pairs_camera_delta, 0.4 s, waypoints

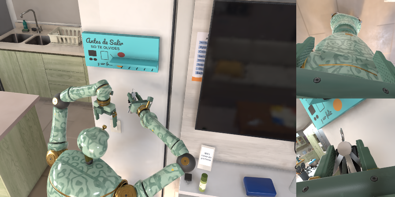R -88 -21 1475, -45 -66 61, 84 -7 54, 39. L -228 122 1386, -1 83 56, 85 30 -43, 110. Camera 1404, 1 -83 -56

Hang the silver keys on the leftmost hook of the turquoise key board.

R: position x=-79 y=-106 z=-44 rotation rx=+13.8 ry=-10.4 rz=-15.3 grip=-11 | L: position x=-1 y=+0 z=+0 rotation rx=+0.0 ry=+0.0 rz=-0.1
